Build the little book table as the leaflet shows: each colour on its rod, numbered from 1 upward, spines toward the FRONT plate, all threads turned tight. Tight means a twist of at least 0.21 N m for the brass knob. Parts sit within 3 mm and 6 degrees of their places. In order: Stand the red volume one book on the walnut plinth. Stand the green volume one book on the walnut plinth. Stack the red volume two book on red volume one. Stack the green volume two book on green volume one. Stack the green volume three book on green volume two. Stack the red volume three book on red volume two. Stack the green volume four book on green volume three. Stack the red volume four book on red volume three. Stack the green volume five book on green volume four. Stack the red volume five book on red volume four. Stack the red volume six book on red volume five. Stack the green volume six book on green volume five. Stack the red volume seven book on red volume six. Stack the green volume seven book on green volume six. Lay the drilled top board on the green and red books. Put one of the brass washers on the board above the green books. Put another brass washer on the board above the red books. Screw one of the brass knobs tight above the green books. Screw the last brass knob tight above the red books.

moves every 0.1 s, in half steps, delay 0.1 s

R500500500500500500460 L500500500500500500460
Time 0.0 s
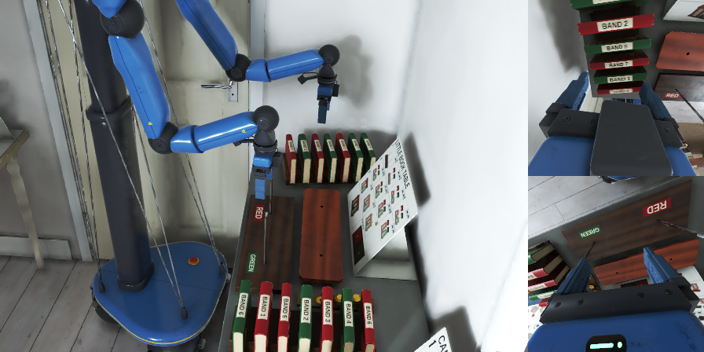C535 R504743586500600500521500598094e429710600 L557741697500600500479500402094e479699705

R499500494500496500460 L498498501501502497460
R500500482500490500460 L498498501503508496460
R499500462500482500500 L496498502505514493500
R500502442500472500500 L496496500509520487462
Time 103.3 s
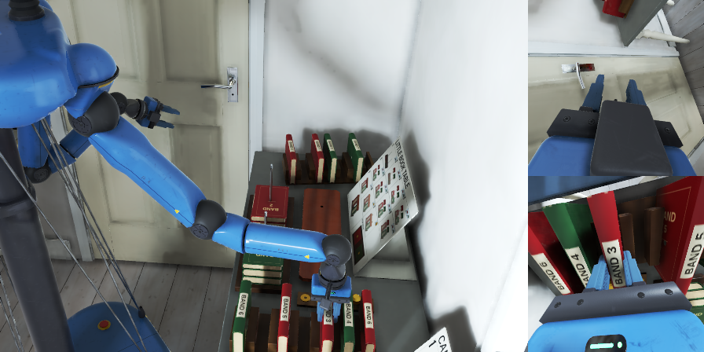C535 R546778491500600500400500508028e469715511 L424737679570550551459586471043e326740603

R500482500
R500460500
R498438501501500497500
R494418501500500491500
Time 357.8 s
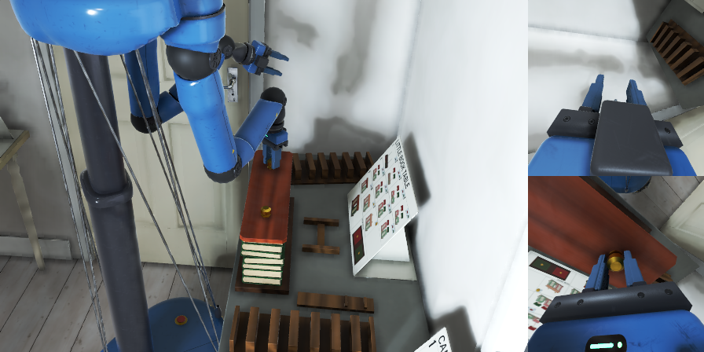C535 R510747624500600500450500586029e476701552 L518685679582542540461591483043e413705622

R500500500500600500500
R500500500500598500500
R500500500500600500500
R500500500500600500500
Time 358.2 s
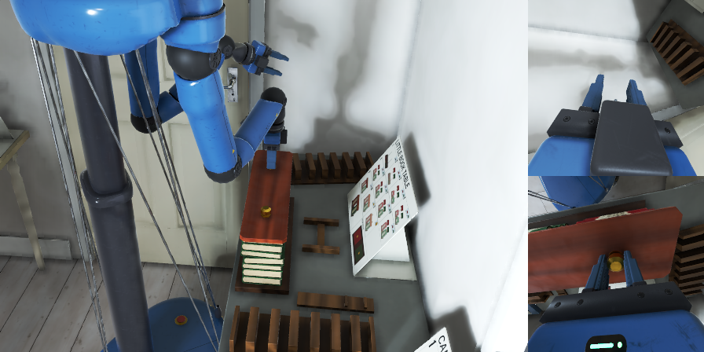C535 R510747624500600500524500597029e476701552 L518685679582542540461591483043e413705622

R500500500500600500500
R500500500500598500500
R500500500500598500500
R500500500500600500500
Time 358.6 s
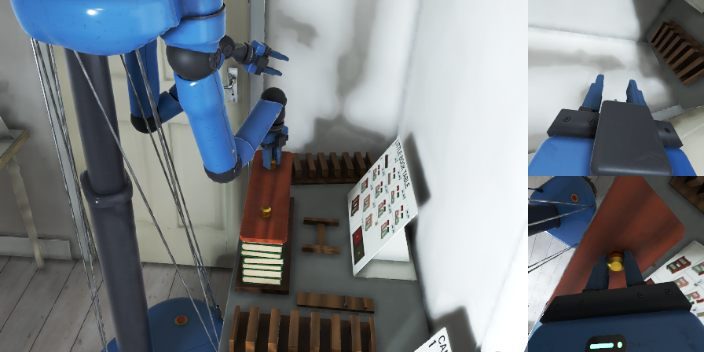C535 R510747624500600500589500545029e476701552 L518685679582542540461591483043e413705622

R500500500500600500500
R500500500500592500500
R500500500500556500500
R500500500500520500500
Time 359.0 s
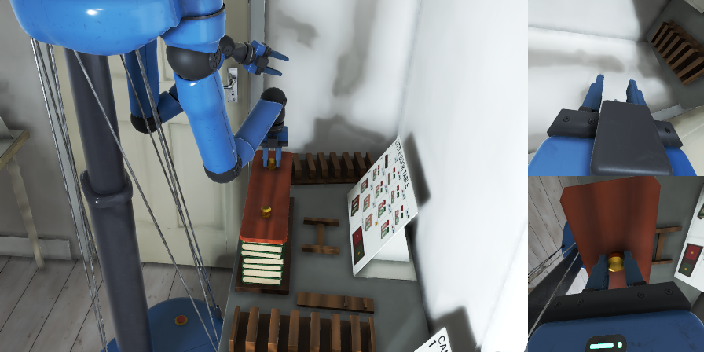C535 R510747624500600500599500485029e476701552 L518685679582542540461591483043e413705622

hold
hold
R500500500500498500510
R500500500500498500509
hold
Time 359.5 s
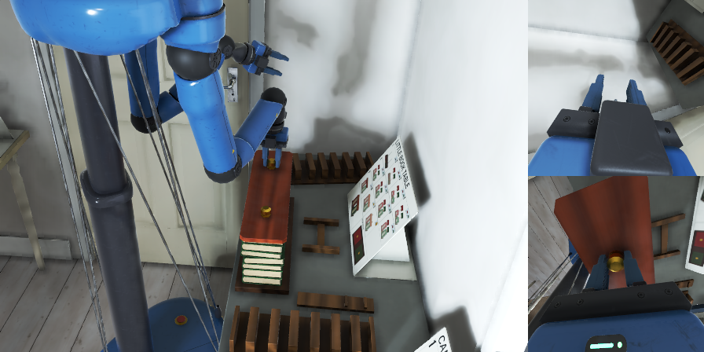C535 R510747624500600500599500483029e476701552 L518685679582542540461591483043e413705622

hold
R500500500500494500500
R500498500500458500500
R499498498500420500500
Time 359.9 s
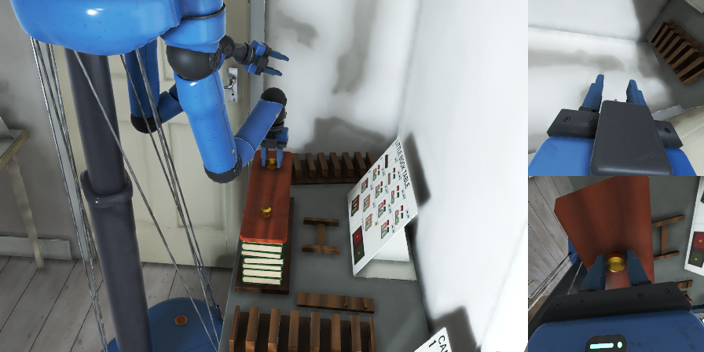C535 R510747624500600500600500497038e476701552 L518685679582542540461591483043e413705622

R499500498500404500500
R500500500500402500500
R500500500500400500500
R500500500500400500500
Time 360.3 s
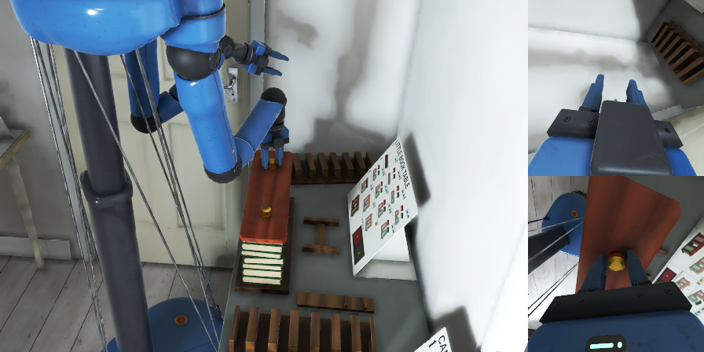C535 R510747624500600500581500559038e476701552 L518685679582542540461591483043e413705622

R500500500500400500500
R500498500500400500500
R500498500500402500500
R500500500500402500500
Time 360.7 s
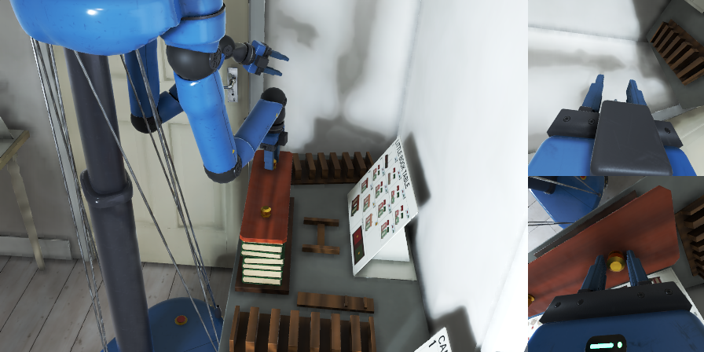C535 R510747624500600500508500600038e476701552 L518685679582542540461591483043e413705622

R500500500500400500500
R500500500500400500500
R500500500500402500500
R500500500500402500500
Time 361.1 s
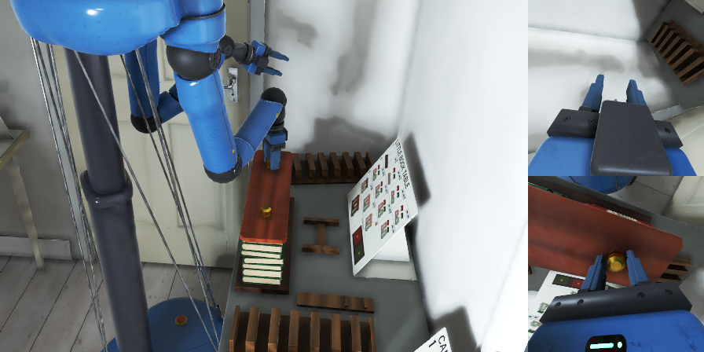C535 R510747624500600500444500583038e476701552 L518685679582542540461591483043e413705622

R500498500500400500500
R499498498500400500500
R499500498500402500500
R500500500500402500500
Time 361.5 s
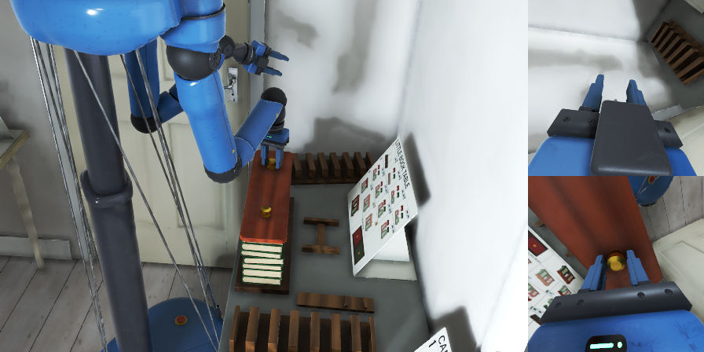C535 R510747624500600500402500521038e476701552 L518685679582542540461591483043e413705622

R500500500500400500500
R500500500500400500500
R500500500500402500500
R500498500500402500500
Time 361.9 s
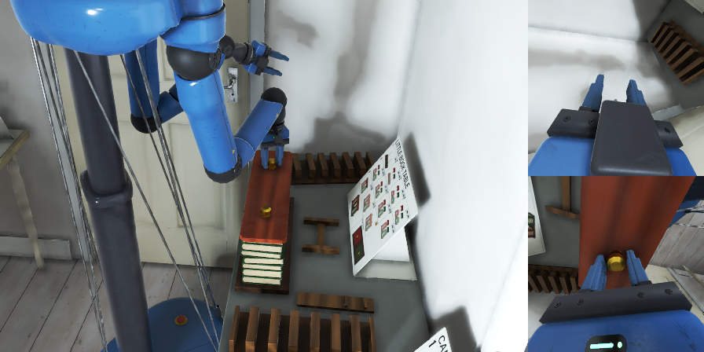C535 R510747624500600500415500448038e476701552 L518685679582542540461591483043e413705622

R500498500500400500500
R500500500500400500500
R500500500500400500500
R500500500502402499500
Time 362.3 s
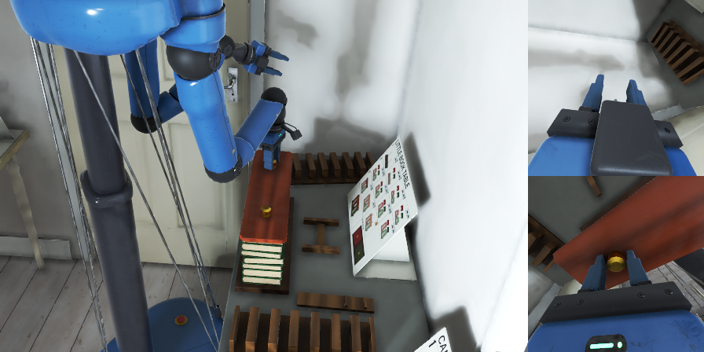C535 R510747624500600500485500401038e476701552 L518685679582542540461591483043e413705622

R500498500502402499500
R499500498500400500500
R500500500500400500500
R500500500500408500500
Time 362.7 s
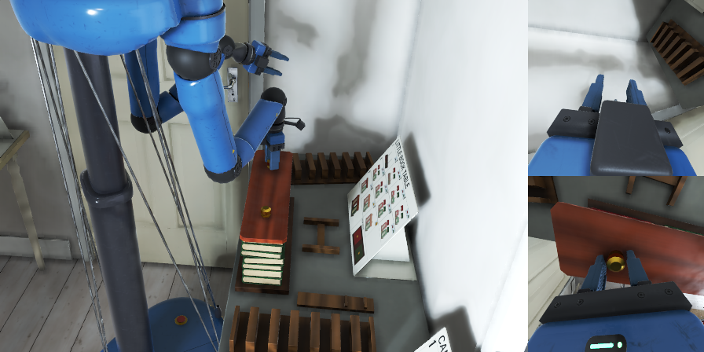C535 R510747624500600500557500418038e476701552 L518685679582542540461591483043e413705622

R500500500500444500500
hold
R500498500500498500500
R500498500500500500492
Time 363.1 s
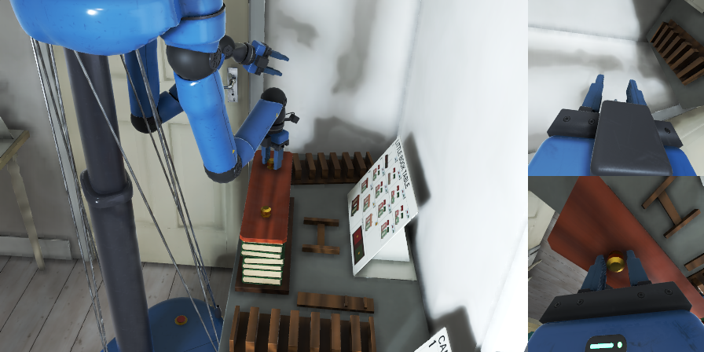C535 R510747624500600500576500435038e476701552 L518685679582542540461591483043e413705622

hold
hold
hold
hold
R499500498500500500492
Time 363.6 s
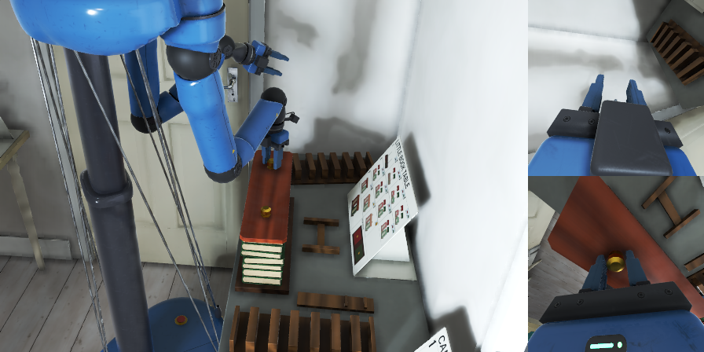C535 R510747624500600500576500435030e476701552 L518685679582542540461591483043e413705622

hold
R499500498500500500492
R499500498500508500500
R499500498500542500500
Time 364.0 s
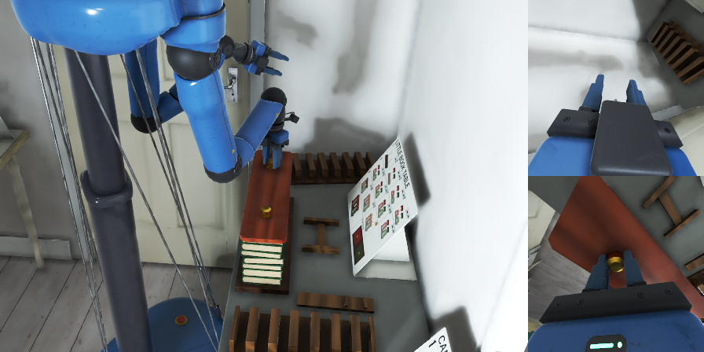C535 R510747624500600500575500434029e476701552 L518685679582542540461591483043e413705622

R499500498500580500500
R499500498500596500500
R499502498500598500500
R500500500500600500500
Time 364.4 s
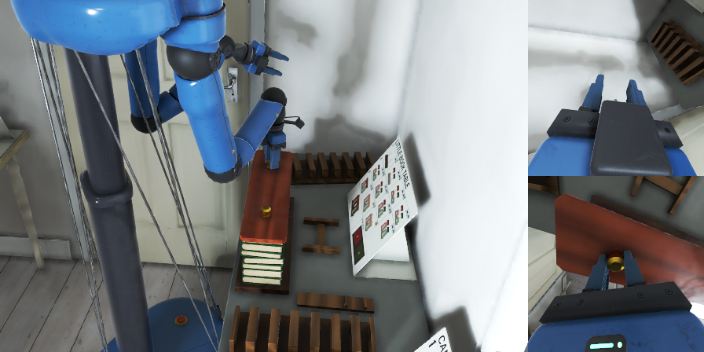C535 R510747624500600500525500403029e476701552 L518685679582542540461591483043e413705622

R500500500500600500500
R500500500500598500500
R500500500500598500500
R500500500500600500500
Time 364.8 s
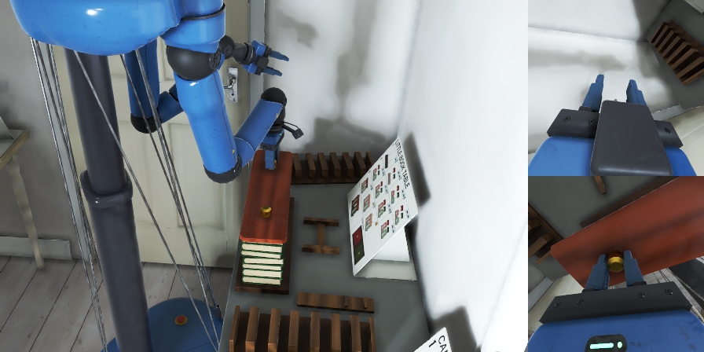C535 R510747624500600500451500413029e476701552 L518685679582542540461591483043e413705622

R500500500500600500500
R500502500500600500500
R500502500500598500500
R500500500500598500500
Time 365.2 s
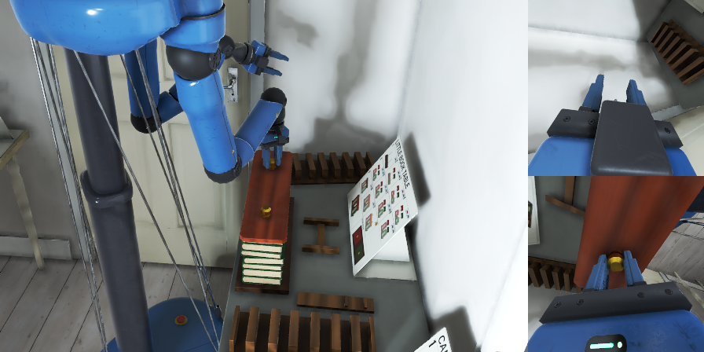C535 R510747623500600500404500471029e476701552 L518685679582542540461591483043e413705622

R500500500500600500500
R500500500500600500500
R501500502500598500500
R501500502500598500500
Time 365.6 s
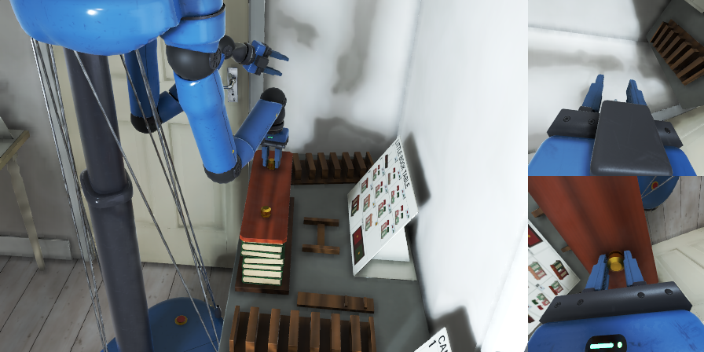C535 R509747623500600500411500545029e476701552 L518685679582542540461591483043e413705622

R501500502500600500500
R501502502500600500500
R500502500500600500500
R502500499500600500500
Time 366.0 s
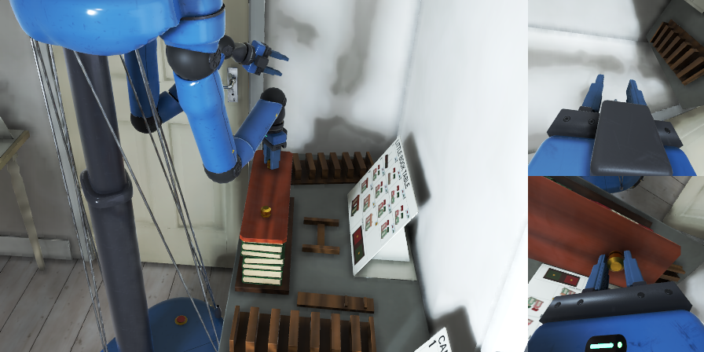C535 R509748624500600500476500597029e476701552 L518685679582542540461591483043e413705622

R502500499500600500500
R502500499500600500500
R502500499500598500500
R502500499500598500500
